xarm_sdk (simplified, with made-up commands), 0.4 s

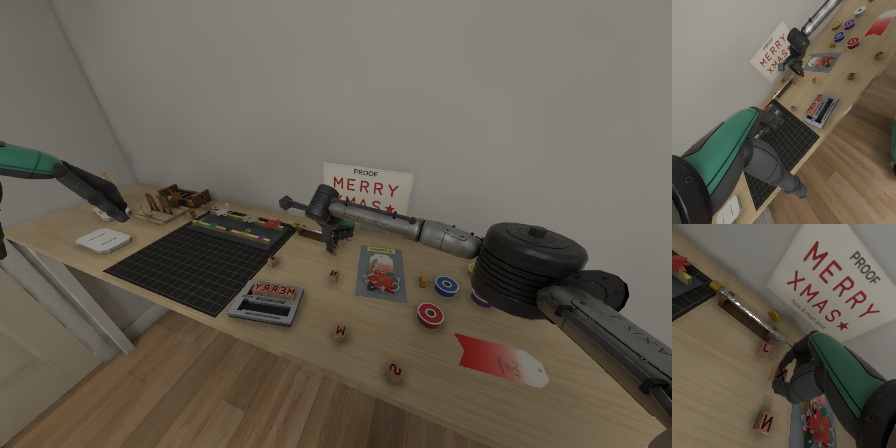R 660 -52 69, 3 -1 -100, 90 -43 3, 10, tips 15 29 124, 16 65 125, 7 44 67, -10 40 59, -21 40 54. L 426 332 301, 0 0 -100, -71 70 0, 96, tips 15 12 123, 21 -106 124, 4 -106 125, -13 -107 122, -28 -104 102. Base. Head -5 26. Camera 145 -8 475, 84 -8 -54, -9 -100 1
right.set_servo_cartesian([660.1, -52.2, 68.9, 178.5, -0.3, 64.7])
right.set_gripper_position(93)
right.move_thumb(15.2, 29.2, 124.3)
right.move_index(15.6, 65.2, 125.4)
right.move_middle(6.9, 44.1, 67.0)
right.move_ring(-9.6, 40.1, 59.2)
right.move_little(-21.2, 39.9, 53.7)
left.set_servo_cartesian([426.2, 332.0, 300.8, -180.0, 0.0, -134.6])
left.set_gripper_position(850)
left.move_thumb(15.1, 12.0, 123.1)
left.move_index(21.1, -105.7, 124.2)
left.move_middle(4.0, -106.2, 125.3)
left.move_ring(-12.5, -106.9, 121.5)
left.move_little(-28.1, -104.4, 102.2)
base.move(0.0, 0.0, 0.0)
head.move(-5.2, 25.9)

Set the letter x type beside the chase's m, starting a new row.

right.set_servo_cartesian([574.9, 17.5, 84.3, 175.3, -0.3, 70.7])
right.set_gripper_position(0)
right.move_thumb(16.1, 40.9, 121.4)
right.move_index(17.0, 54.1, 122.3)
right.move_middle(6.9, 44.2, 63.6)
right.move_ring(-9.6, 41.1, 57.2)
right.move_little(-21.3, 41.1, 51.4)
left.set_servo_cartesian([425.9, 332.0, 300.8, -180.0, 0.0, -134.6])
base.move(-0.2, 0.2, 0.0)
